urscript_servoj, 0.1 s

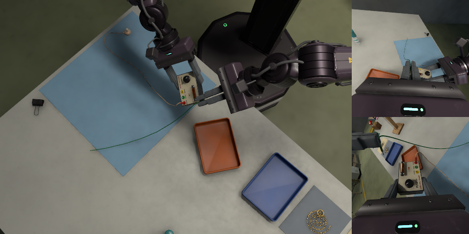R joints 56 46 -69 97 -45 2 -77, 538 -29 150, 23 72 -66, 50 -67 -55, 60. L joints 77 49 -83 105 -38 -12 -74, 592 44 236, 52 -57 -64, -57 -79 24, 4. Torso joints 737. Camera 882 152 1060, -25 -16 -95, -57 82 1
servoj([0.9789, 0.8002, -1.2074, 1.6945, -0.7860, 0.0358, -1.3514]) # right
rq_move(117) # right
servoj([1.3366, 0.8570, -1.4562, 1.8396, -0.6580, -0.2156, -1.2974]) # left
rq_move(247) # left
set_torso([0.737])

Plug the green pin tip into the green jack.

servoj([0.9819, 0.7791, -1.2095, 1.6913, -0.7847, 0.0196, -1.3427]) # right
rq_move(140) # right
servoj([1.3073, 0.8828, -1.4606, 1.8391, -0.5293, -0.1906, -1.4445]) # left
rq_move(254) # left
